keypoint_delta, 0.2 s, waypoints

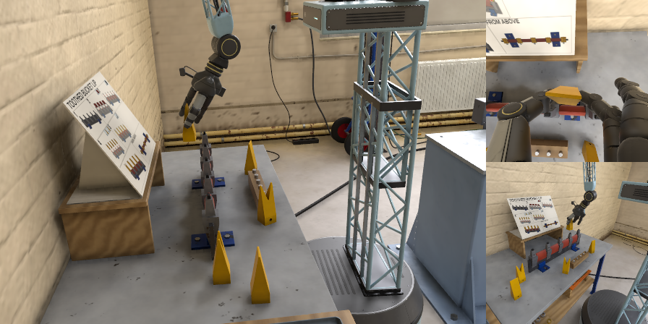R -202 410 1418, -50 86 -13, -9 10 99, 36, tips 0 -31 175, 30 95 176, 0 28 178, -30 97 176. Camera 660, -2 37 93, 100 4 0

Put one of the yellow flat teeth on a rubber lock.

R532478468501502514501498484t500526490i500500500m500459480r500500500
